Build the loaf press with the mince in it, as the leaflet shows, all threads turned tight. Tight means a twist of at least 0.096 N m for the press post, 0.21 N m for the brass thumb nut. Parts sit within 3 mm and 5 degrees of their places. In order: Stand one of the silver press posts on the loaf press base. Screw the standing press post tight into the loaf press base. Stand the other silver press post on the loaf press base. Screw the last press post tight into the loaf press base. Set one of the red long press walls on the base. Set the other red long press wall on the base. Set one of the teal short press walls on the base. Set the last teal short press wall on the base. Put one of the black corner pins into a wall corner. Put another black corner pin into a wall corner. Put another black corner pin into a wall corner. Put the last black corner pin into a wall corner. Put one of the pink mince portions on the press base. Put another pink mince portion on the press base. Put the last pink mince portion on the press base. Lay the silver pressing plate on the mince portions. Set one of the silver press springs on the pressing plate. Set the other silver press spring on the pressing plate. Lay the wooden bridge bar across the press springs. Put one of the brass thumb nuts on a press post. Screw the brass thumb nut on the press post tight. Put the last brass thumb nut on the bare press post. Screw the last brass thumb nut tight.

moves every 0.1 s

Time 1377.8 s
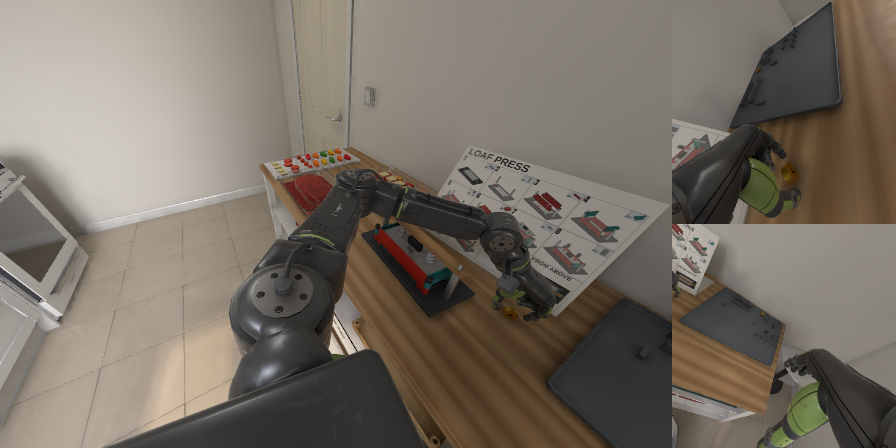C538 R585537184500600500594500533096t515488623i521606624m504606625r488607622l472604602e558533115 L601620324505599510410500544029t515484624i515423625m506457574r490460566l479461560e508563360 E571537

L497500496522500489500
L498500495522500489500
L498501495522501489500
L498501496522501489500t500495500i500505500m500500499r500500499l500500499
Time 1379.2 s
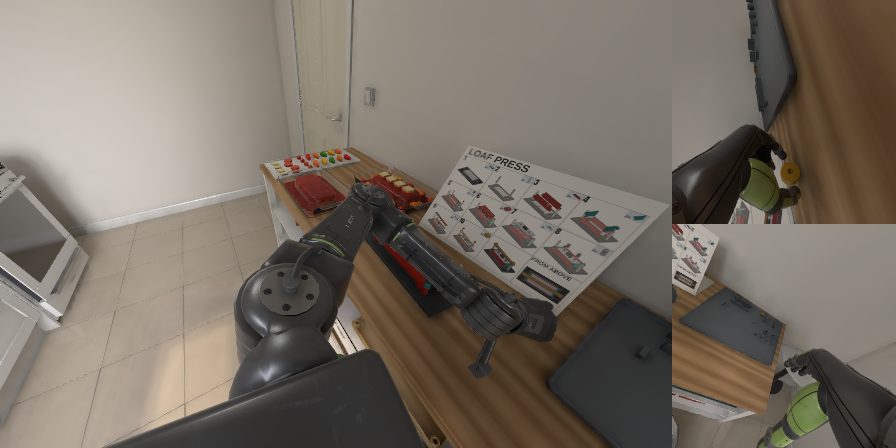C538 R585537184500600500594499533096t515488623i521606624m504606625r488607622l472604602e558533115 L600621323533564569410500543026t515482625i515425625m506457575r490460566l479461559e514571357 E571537

L498500502t501494500i500505500
hold
Lt500494500i500505500
Lt500495500i500505500
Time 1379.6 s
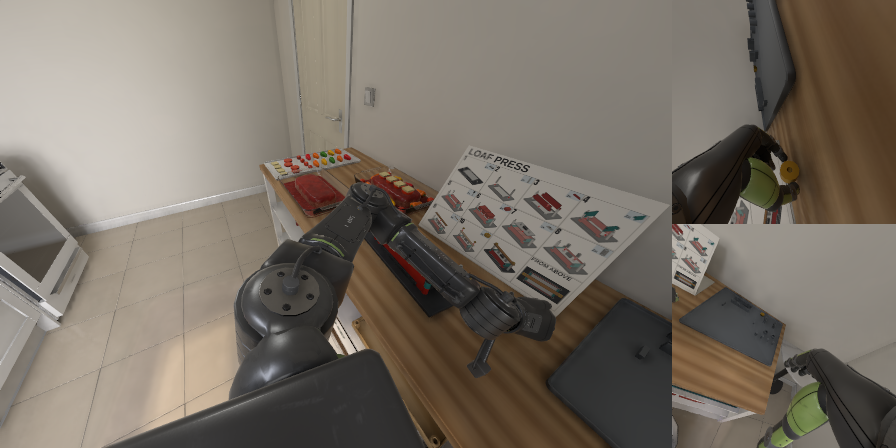C538 R585537184500600500594499533096t515488623i521606624m504606625r488607622l472604602e558533115 L600622324533564569410500543018t515476625i515430625m506457574r490460566l479461559e513571357 E571537

Lt500495500i500505500
Lt500495500i500505500
Lt500497499i500502499
Lt501492498i501507498m500500498r500500498l500500499
Lt501487496i502513496m500500497r500500497l500500497
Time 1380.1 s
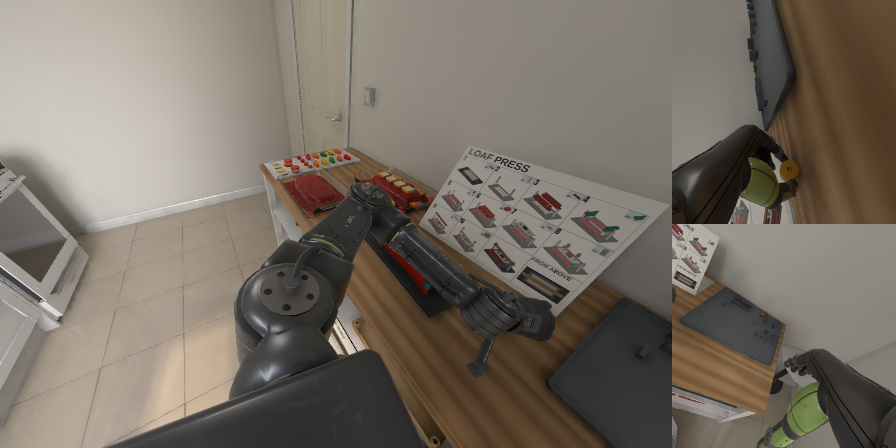C538 R585537184500600500594499533096t515488623i521606624m504606625r488607622l472604602e558533115 L600622324533564569410500543013t515473625i515432625m506457574r490460566l479461559e513571357 E571537

Lt501485496i502514496m500500497l501500497
Lm500500497r500500497
Lm500500497r500500497l501499498
Li501514496m500500497r500500497l500500498
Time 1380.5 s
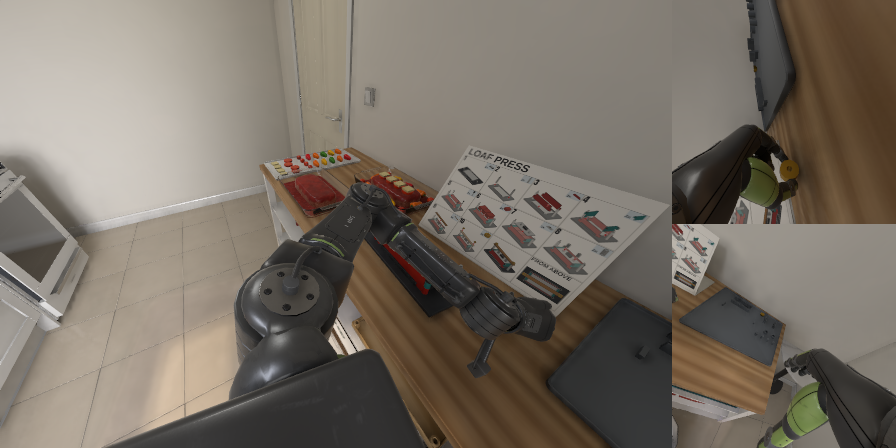C538 R585537184500600500594499533096t515488623i521606624m504606625r488607622l472604602e558533115 L600622324533564569410500543012t515472624i516433625m506456570r490460562l479460555e513571357 E571537

Lm500500497r500500497l500500498
Lm500500497r500500497l500500498
hold
Lm500500497r500499498l500499498
hold
